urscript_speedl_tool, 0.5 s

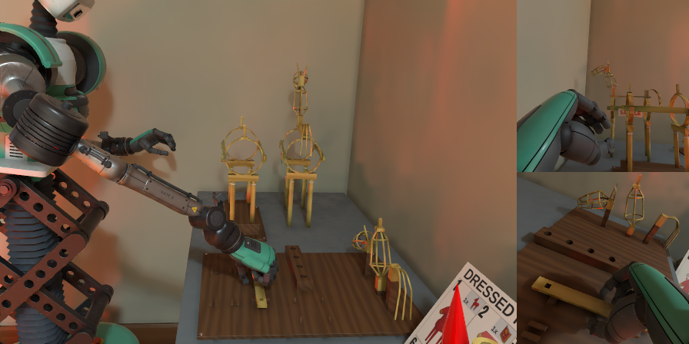R 18 502 918, 2 95 32, 100 -3 3, 23, tips 15 20 124, 15 73 126, 6 44 74, -9 40 66, -21 39 59. L -291 328 1461, 83 35 -43, -53 73 -43, 13, tips 15 -33 124, 21 -61 125, 4 -61 125, -12 -62 122, -28 -63 109. Base. Camera 524, 1 26 97, 100 -4 0

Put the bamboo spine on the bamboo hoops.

speedl(in_tool([0.000, 0.000, 0.000, 0.00, 0.00, 0.00]), a=5) # right
rq_move(223) # right
set_thumb([0.000, 0.014, 0.001]) # right
set_index([-0.001, -0.019, 0.000]) # right
set_middle([0.000, 0.000, 0.000]) # right
set_ring([0.000, 0.000, 0.000]) # right
set_little([0.000, 0.000, 0.000]) # right
speedl(in_tool([0.000, 0.000, 0.000, 0.00, 0.00, 0.00]), a=5) # left
rq_move(219) # left
set_thumb([0.000, 0.000, 0.000]) # left
set_index([0.000, 0.000, 0.000]) # left
set_middle([0.000, 0.000, 0.000]) # left
set_ring([0.000, 0.000, 0.000]) # left
set_little([0.000, 0.000, 0.000]) # left
set_base([0.000, 0.000, 0.000])
